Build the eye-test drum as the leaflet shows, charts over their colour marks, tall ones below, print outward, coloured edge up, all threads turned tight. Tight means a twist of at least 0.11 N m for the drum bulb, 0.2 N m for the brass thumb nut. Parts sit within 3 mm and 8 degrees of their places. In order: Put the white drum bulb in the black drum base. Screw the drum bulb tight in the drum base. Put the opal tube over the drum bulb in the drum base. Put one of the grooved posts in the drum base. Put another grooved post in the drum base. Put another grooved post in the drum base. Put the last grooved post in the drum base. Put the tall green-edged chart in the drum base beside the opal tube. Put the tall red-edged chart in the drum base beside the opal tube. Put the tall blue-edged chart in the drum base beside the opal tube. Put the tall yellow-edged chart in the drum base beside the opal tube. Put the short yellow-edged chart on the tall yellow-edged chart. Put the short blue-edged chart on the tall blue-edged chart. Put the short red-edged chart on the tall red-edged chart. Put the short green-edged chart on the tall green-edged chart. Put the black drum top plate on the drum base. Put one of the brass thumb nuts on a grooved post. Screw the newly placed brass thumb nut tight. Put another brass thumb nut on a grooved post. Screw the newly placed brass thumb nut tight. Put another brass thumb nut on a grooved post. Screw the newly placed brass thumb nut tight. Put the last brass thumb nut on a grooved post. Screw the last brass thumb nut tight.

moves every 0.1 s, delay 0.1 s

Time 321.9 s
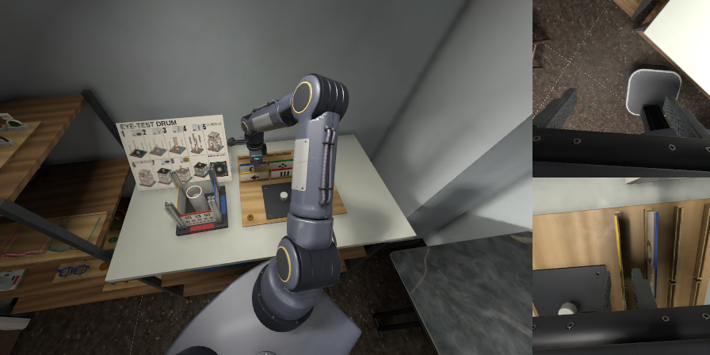C553 R489666392500600500486500599026e527559344 L363611259500600500574500568110e417537204 E458552

R501508499
R501517499
R501521498
R501517499500500500474
R501510499
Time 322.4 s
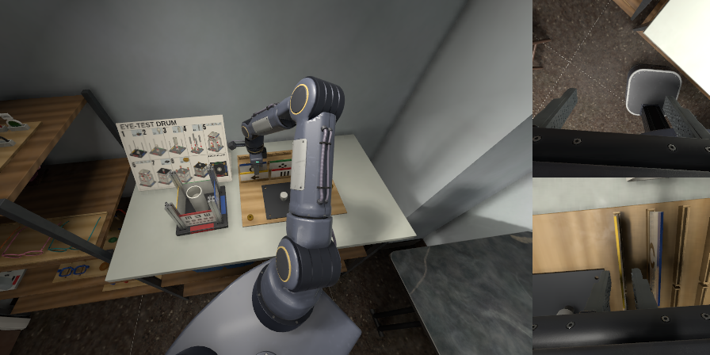C553 R489672392500600500486500599026e526561347 L363611259500600500574500568110e417537204 E458552

R501505499
hold
hold
hold
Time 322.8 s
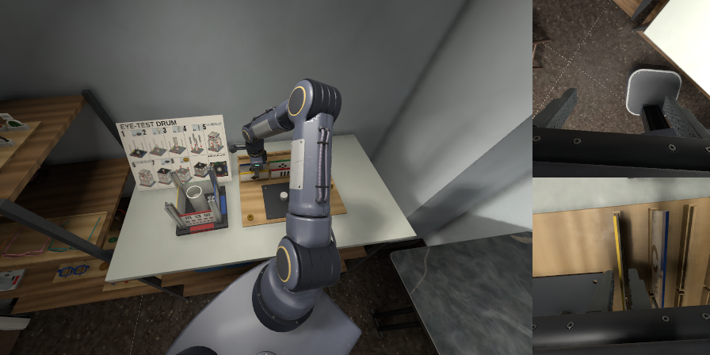C553 R489675392500600500486500599011e526563348 L363611259500600500574500568110e417537204 E458552

hold
hold
hold
R500486499
R500471499
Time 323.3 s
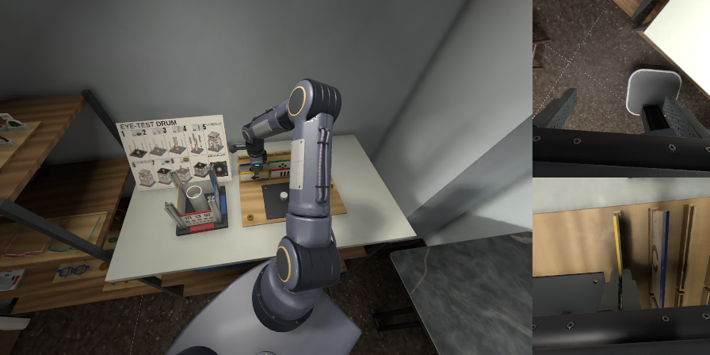C553 R489675392500600499486500599002e526563348 L363611259500600500574500568110e417537204 E458552

R500454499
R500446499
R500442500
R497445497500502500500
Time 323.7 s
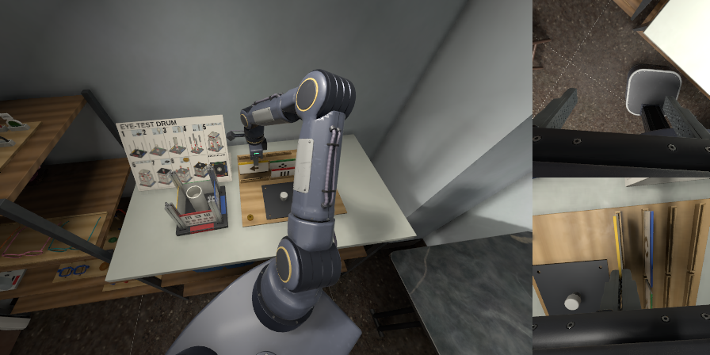C553 R489656392500600500486500599002e528555341 L363611259500600500574500568110e417537204 E458552

R482450487500514500500
R464453477500526500500
R454460472499532500500
R452465470499533500500
